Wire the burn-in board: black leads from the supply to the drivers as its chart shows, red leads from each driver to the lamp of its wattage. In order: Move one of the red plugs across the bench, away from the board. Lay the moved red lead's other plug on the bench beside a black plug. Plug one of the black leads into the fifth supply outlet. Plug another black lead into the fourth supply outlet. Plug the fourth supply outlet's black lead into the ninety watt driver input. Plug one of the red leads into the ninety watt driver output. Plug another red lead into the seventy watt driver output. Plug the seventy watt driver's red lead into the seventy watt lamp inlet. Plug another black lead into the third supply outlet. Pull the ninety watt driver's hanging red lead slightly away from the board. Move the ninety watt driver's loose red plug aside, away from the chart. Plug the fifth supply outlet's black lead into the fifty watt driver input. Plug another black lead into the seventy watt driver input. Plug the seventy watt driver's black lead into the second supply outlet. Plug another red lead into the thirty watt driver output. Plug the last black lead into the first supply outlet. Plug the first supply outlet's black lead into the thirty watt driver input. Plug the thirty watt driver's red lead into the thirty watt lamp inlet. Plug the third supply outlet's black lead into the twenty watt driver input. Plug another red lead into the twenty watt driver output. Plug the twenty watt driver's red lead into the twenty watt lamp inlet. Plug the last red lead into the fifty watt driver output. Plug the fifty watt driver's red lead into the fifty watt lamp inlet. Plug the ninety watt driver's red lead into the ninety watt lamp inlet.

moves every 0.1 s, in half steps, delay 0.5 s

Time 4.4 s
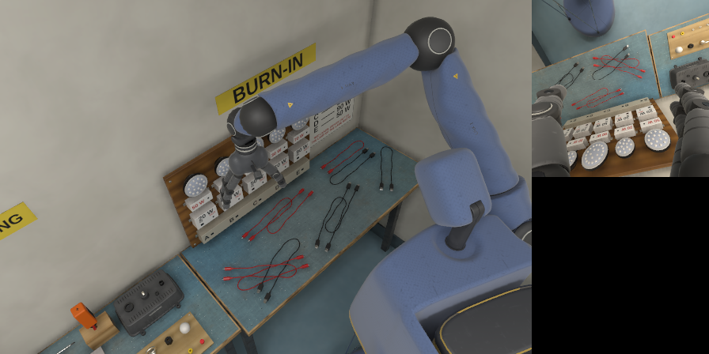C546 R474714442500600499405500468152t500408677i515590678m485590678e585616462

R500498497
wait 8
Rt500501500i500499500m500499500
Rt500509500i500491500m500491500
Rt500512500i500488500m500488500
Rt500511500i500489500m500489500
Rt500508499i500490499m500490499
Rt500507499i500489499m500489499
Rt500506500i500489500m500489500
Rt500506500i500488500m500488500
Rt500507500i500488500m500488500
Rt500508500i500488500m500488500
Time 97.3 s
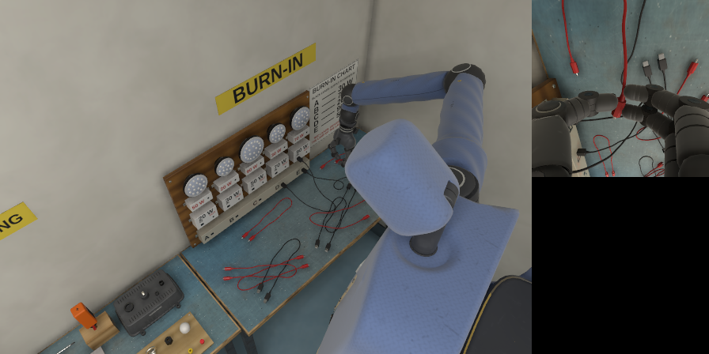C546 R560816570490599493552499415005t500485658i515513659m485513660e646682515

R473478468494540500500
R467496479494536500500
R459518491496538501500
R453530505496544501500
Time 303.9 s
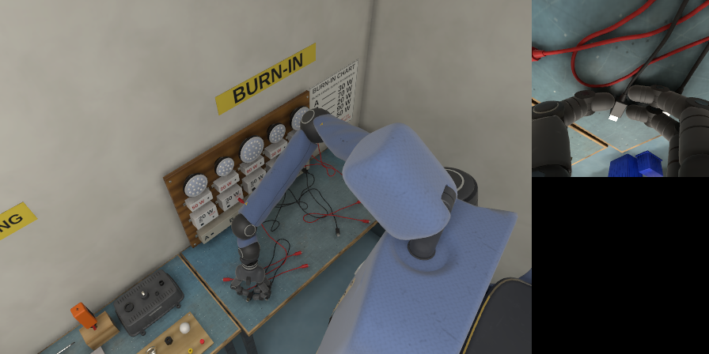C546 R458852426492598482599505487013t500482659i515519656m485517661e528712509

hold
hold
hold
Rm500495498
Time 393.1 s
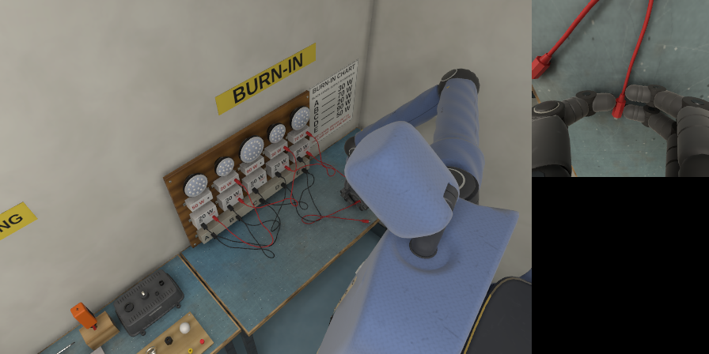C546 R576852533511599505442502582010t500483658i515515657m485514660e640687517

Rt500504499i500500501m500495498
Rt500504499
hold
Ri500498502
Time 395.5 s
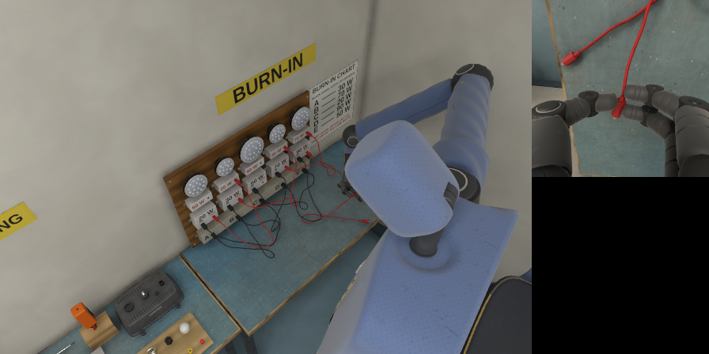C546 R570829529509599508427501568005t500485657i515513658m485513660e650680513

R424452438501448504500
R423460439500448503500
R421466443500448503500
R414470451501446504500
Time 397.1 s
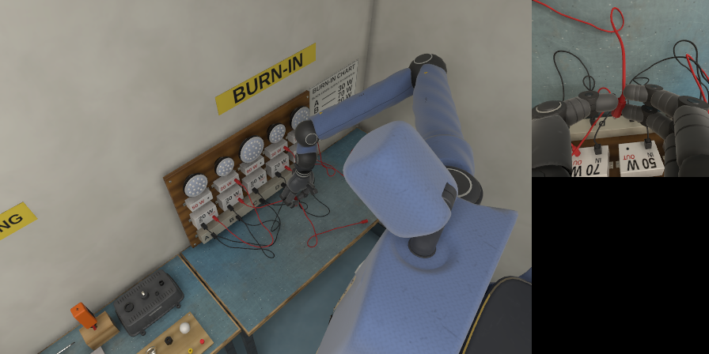C546 R499805507483598504425490434005t500485658i515513659m485513660e610678526

R471510547e473506502
R482506530e479504502
R489502517t500508496i500495498m500491496e489508500
Re494506500
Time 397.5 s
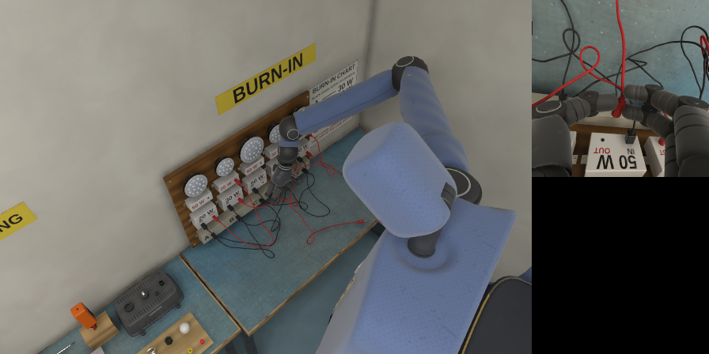C546 R486811519481598499441487420005t500485658i515513659m485513660e599680528

R499498499
hold
hold
hold
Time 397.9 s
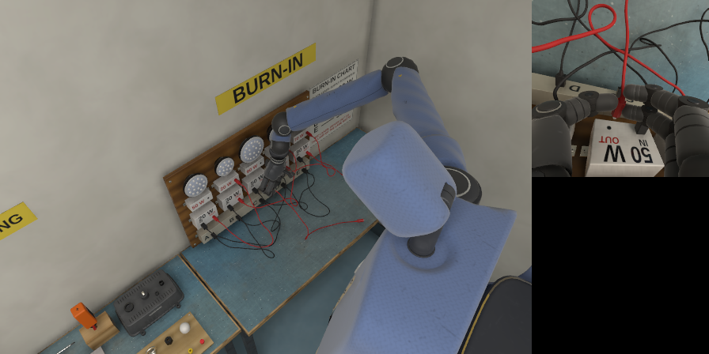C546 R481813528480598498444487418005t500485658i515513659m485513661e595680528

R496496501500502500500
R490494507
R489494509500502500500
R490496510
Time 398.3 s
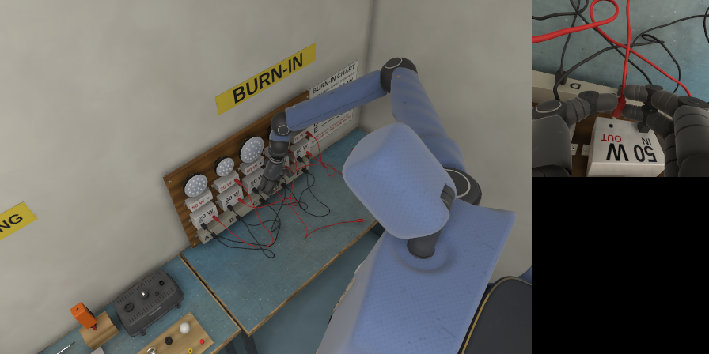C546 R480813529480598498444487418005t500485658i515513660m485513661e594680528

R493498507
R494500506
R496500504
R494498503
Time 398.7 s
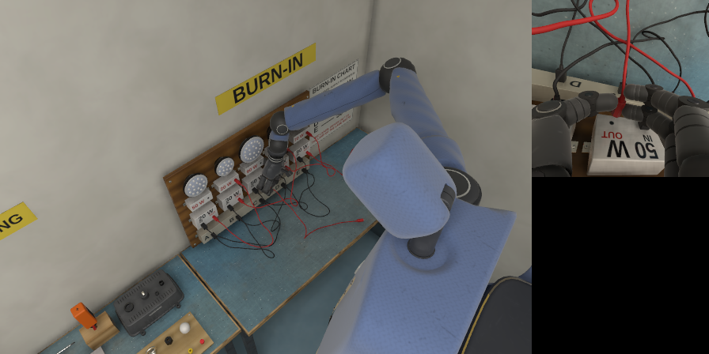C546 R478813530480598498443487419005t500485658i515513660m485513661e593680528

R494496503
Rt500509495i500493496m500489494
R496496501t500510494i500492496
Rt500512493i500491495m500488493
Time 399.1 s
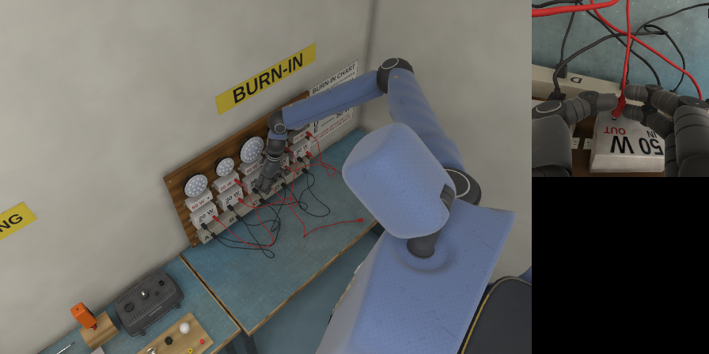C546 R477814532480598498443487419005t500485658i515513660m485513661e592681528

Rt500512494
hold
hold
R494496503501500501500
R492496506503500503500t500513493i500490495m500486493
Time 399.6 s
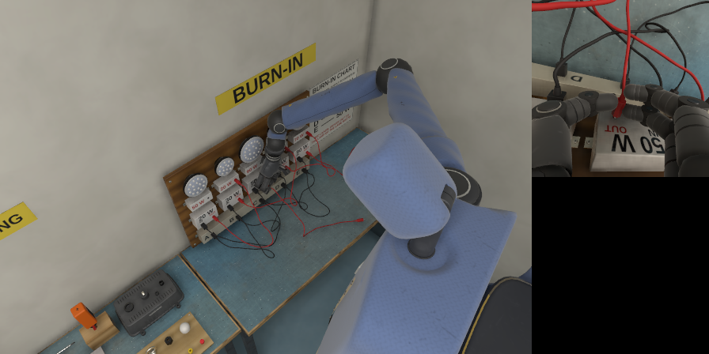C546 R477814533480598498443487419005t500485658i515513660m485513661e591681528

R490496507504500504500t500513492
R489496509
R486496512
R485494513
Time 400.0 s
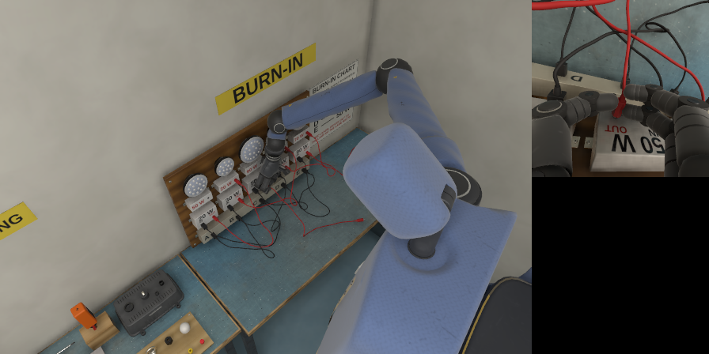C546 R477814533480598498443487419005t500486658i515513659m485513661e591681528

hold
hold
R494496503
R499496499
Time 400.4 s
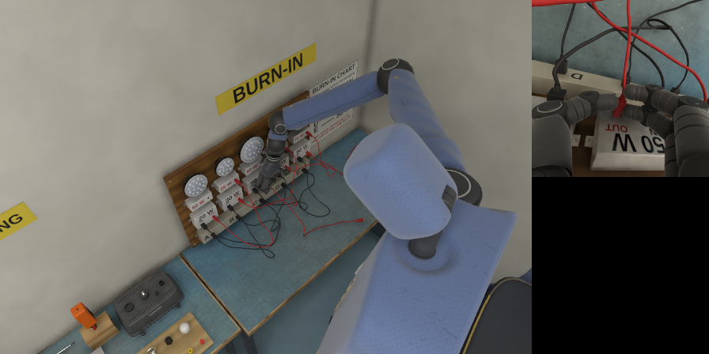C546 R476814534478598500443487419005t500486658i515513659m485513661e591681528

R500496497
R501496496
hold
hold
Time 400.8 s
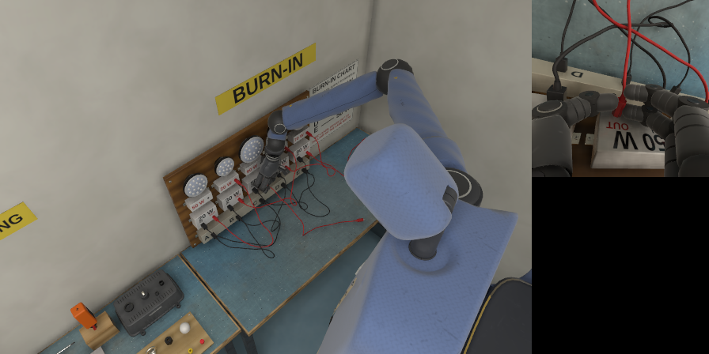C546 R475814534478598500443487419005t500486658i515513659m485513661e591682528

Rt500512493i500491495m500487493
Rt500504497i500498498m500496496
Rt500495500i500506500m500505499
Rt500491500i500508500m500508499
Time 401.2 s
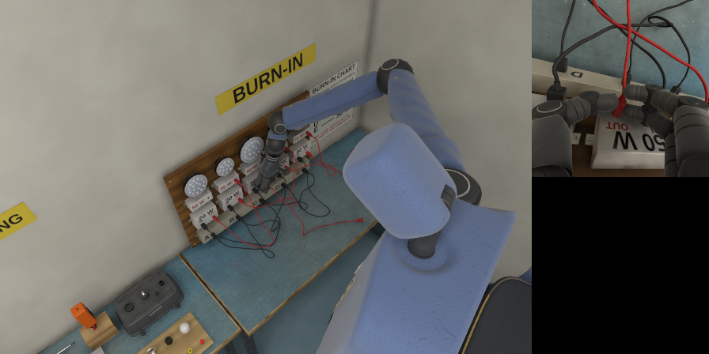C546 R476814534478597500443487419005t500486658i515513659m485513661e592681528

Rt500491501i500508501m500509500
Ri500506501m500506500
Rt500498500i500502500
hold
R503494494t500501500i500499500
R508490489m500499500
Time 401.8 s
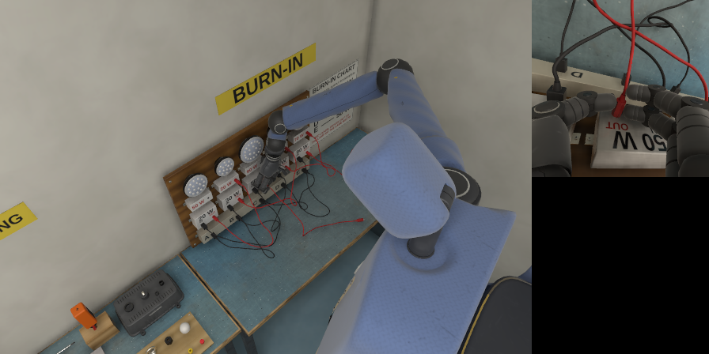C546 R476814534478598500443487419016t500480658i515519660m485518660e592681528

R515480479
R526472467
R540464453500506500500e541482498
R553458437501512499500
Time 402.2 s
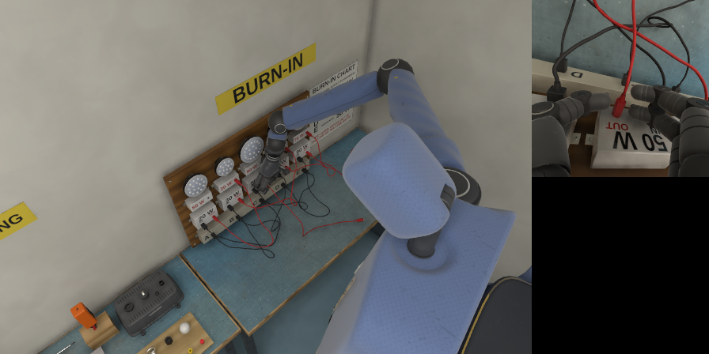C546 R476814534478598500443487419024t500476658i515522660m485522660e592681528

R564456423501522499500
R569460414501530499500
R572464411500538497500
R572466411499542496500e535492492
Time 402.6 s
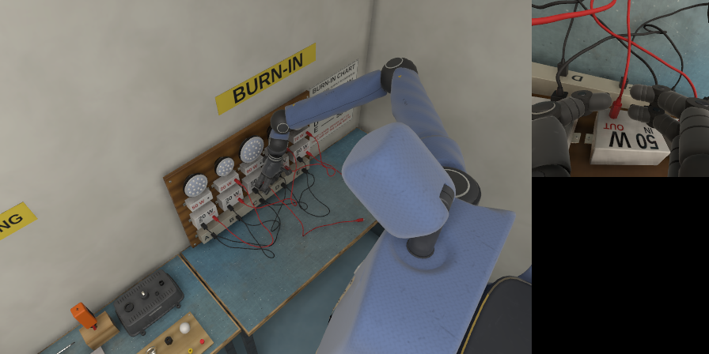C546 R480810529478597501443487419022t500477659i515522660m485521660e599679528

R571468413499544496500e525488494
R568468413500548494500e513492498
R569470417500550494500e508498500
R572470425500552494500e504492501
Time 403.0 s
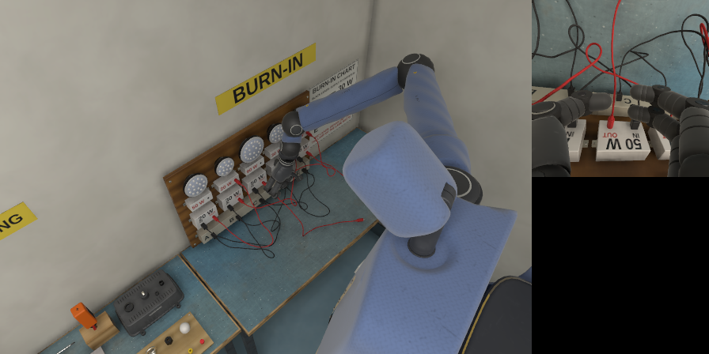C546 R495801511479598507426489433022t500477659i515522660m485521660e611677526

R581476439499552496500e517492494
R587478459499552496500
R594482477497554494500
R596486498497554494500
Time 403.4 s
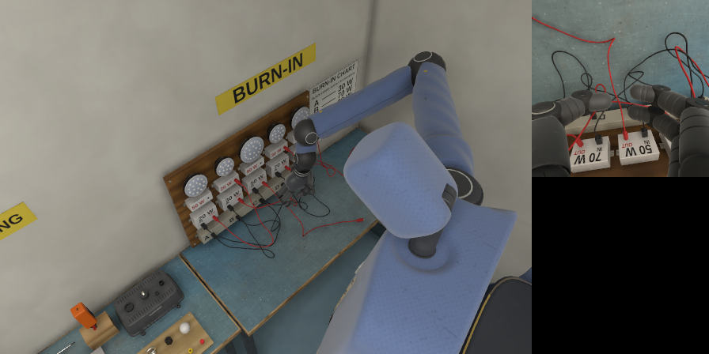C546 R508795496484598512410490457022t500477659i515522660m485521660e615675526

R596492518498554493500
R594496529497554494500
R591498538497556494500
R590498542497554494500e596496462
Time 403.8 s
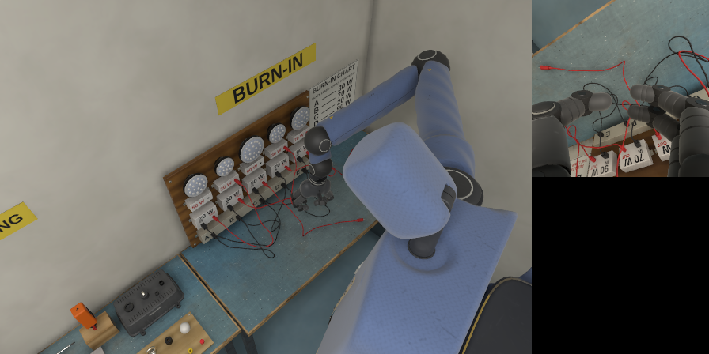C546 R525790486491598516401492493022t500477659i515522660m485521660e622674524

R590500542497554494500
R591506544497554497500
R588518541497552497500
R584532540497550497500
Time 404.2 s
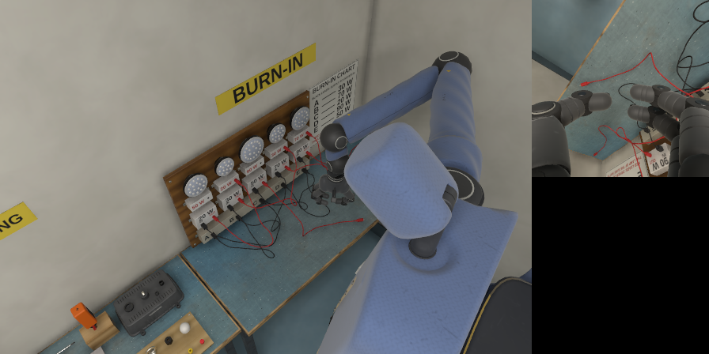C546 R545789490500599516405495532022t500477659i515522660m485521660e640674518

R570548534497546497500
R554564527499544499500
R537580519499542499500
R520594511499542501500
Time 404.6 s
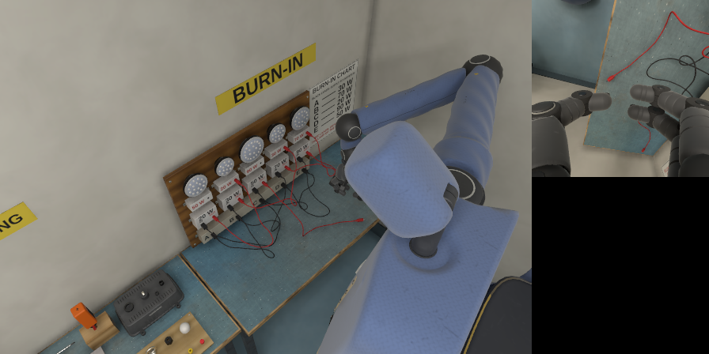C546 R564790499507599511424498565022t500477659i515522660m485521660e659675508

R510606504499542501500
R503608500499538501500
R501604499499532501500e454516528
R500592500500526503500
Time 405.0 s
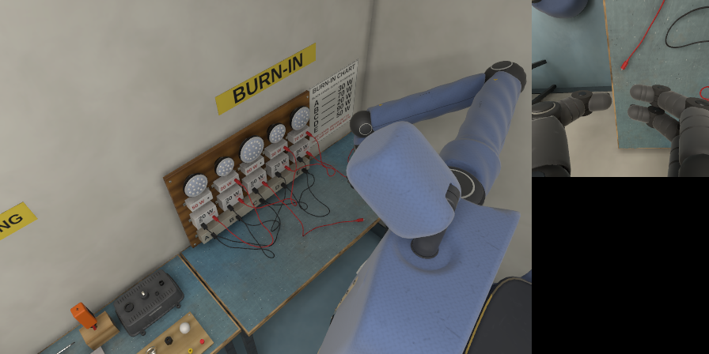C546 R578802506512599505450501587022t500477659i515522660m485521660e665676504

R499574499500518503500
R501560496500510503500
R500544497
R500528497501502501500
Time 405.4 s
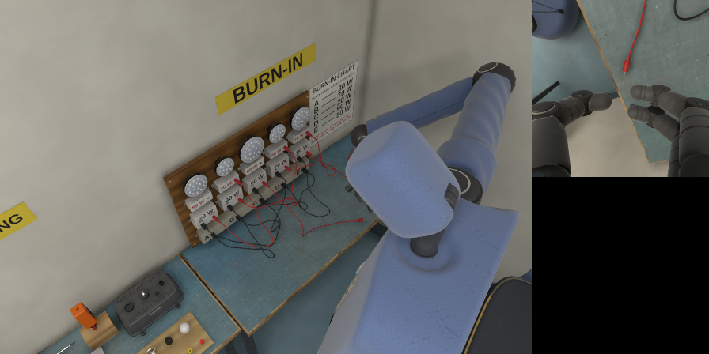C546 R580825508513599500477503597022t500477659i515522660m485521660e656679510

R500512497e499514499
R499502496e506508497
hold
hold
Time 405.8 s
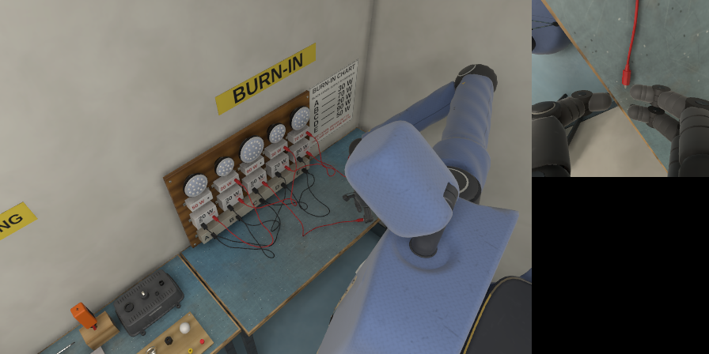C546 R580842508513599498489504599022t500477659i515522660m485521660e649683513

hold
R487504499500486500500
R475512500500474500500
R472520500500472500500
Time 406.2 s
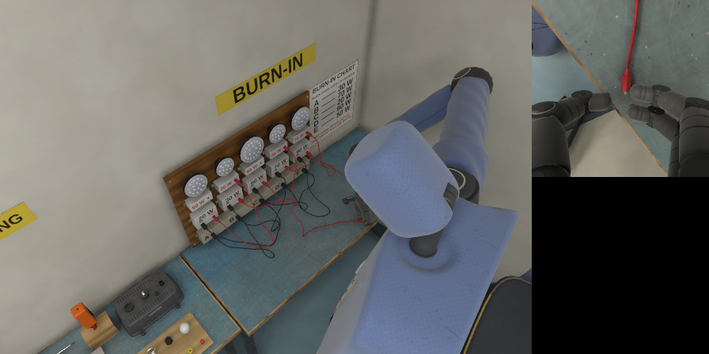C546 R580844508512599498489503599022t500477659i515522660m485521660e648684513

R479524502500478500500
R489528500
R496528499501496501500
R500524497
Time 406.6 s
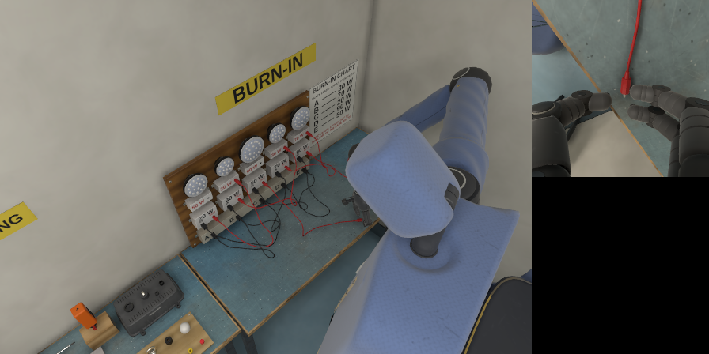C546 R576846508512599499478504597022t500477659i515522660m485521660e645685515

R501518496
R501512496
Ri500502504
R501510496i500502503m500499500
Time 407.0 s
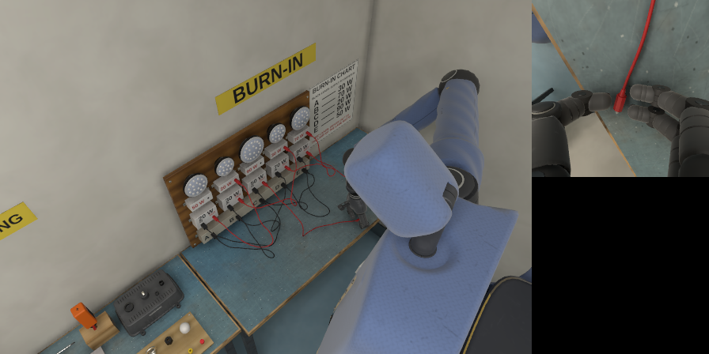C546 R574851509513599500470504595022t500477659i515522660m485521660e640689517

Rt500502499i500501502m500498499
Rt500504499i500500502m500497499
Rm500497499
Ri500500503
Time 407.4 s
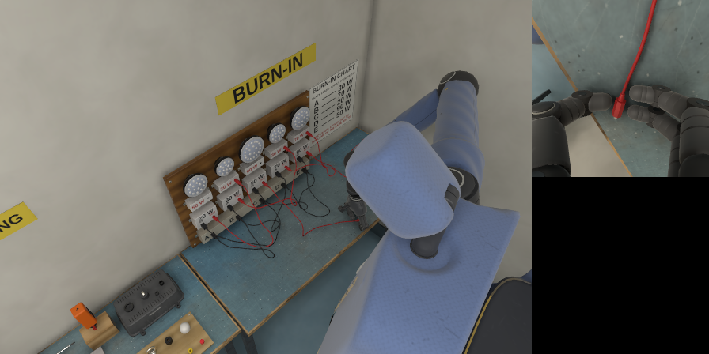C546 R574852509511599501470502595021t500477658i515520657m485521660e640689517

Ri500500503m500498500
Rt500501500i500499503
hold
Rt500502500m500499500
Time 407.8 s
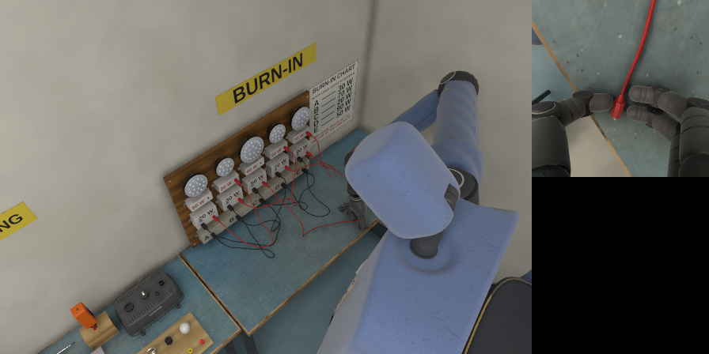C546 R574853509511599501470502596016t500481656i515519655m485518659e640689517

Rm500499500
Ri500499503
Ri500498503m500498500
hold
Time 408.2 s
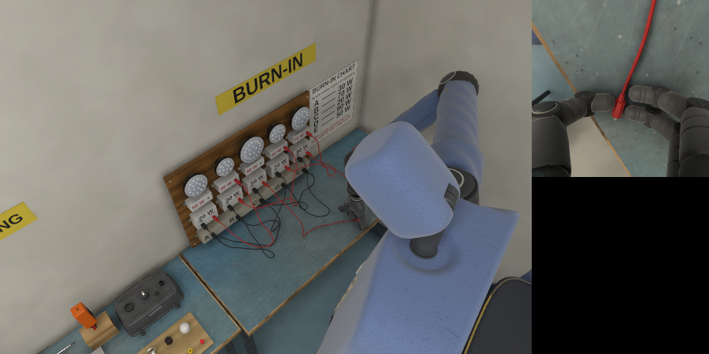C546 R574853509511599501471502596014t500482656i515519655m485517659e640689517

Rt500501500
hold
Rt500503500i500497503m500498500
R503504491t500506498i500495502m500495498
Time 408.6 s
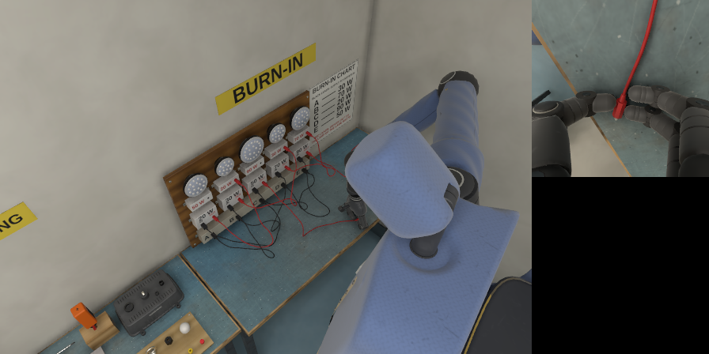C546 R574853509511599501471502596012t500483656i515519655m485516659e640689517

R503500491t500508497i500493501m500493497
R501496493t500508496i500493500m500492496
R498488493t500508496i500493499
R491466492499498499500i500493499m500492497e499488501
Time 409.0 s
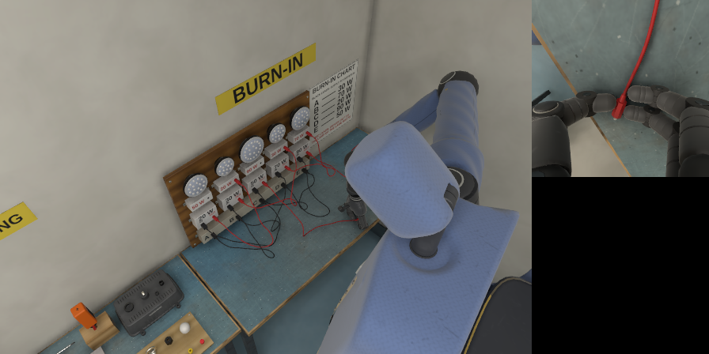C546 R574853509511599501471502596011t500484656i515518655m485515659e640689517

R486442492499494499500t500507497i500494499e510480498
R480416489500488500500t500506498i500495500m500493498e520472494
R477400483500480500500t500508497i500494499m500492497
R467390479500472500500t500509495i500493497m500491496
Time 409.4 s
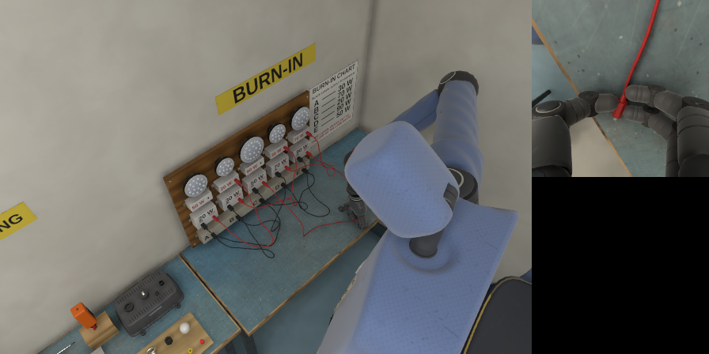C546 R574852509512599501470503595006t500486656i515515657m485514659e640689517

R457386472500468497500t500511494i500492496m500490495
R446392464500464497500
R437400459500460497500
R428408450500458497500e448482525
